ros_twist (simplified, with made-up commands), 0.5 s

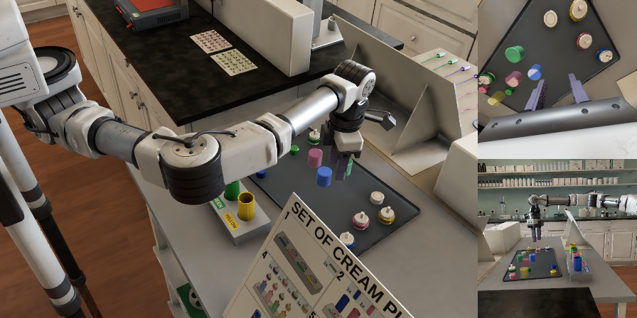R 747 -267 979, -1 1 -100, -40 -92 0, 43. Base. Camera 227 -790 1654, 34 66 -67, 87 -49 -3

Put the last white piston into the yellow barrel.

twist: {linear: {x: 0.162, y: -0.088, z: -0.077}, angular: {x: 0.00, y: 0.00, z: -0.17}}
gripper: {position: 0.043}
cmd_vel: {linear: {x: 0.000, y: 0.000}, angular: {z: 0.000}}
